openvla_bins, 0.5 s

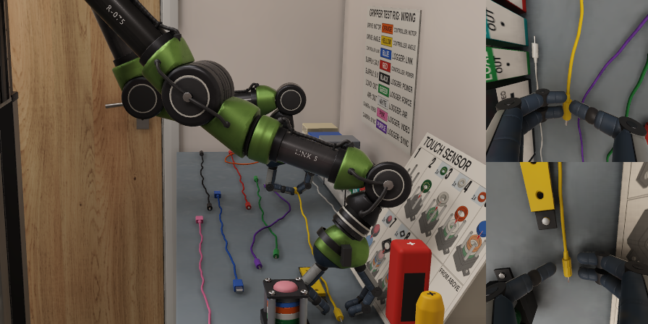R 159 253 1183, -1 97 24, 100 0 7, 27, tips 0 -23 129, 12 21 131, -12 22 130. L 134 78 1729, 39 90 21, -92 39 5, 4, tips 0 11 126, 12 -9 130, -12 -10 130. Base. Camera 527, 1 -97 -23

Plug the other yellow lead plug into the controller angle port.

128 139 132 128 128 128 31 128 133 128 128 122 128 128 122 128 128 128 128 128 128 128 0 128 128 128 128 128 128 128 128 128 128 128 128
